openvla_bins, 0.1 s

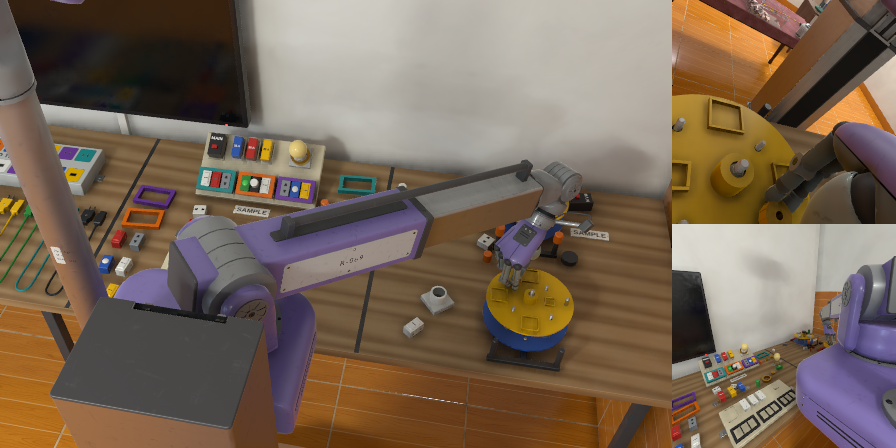R 381 118 1568, 0 70 72, -72 50 -48, 14, tips 10 33 121, 24 61 122, 8 63 122, -8 28 66, -17 30 57. Base. Camera 1312, 0 -69 -72

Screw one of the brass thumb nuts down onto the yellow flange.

128 128 128 128 127 127 0 124 117 133 130 133 130 128 134 130 128 128 129 128 128 128 128 128 128
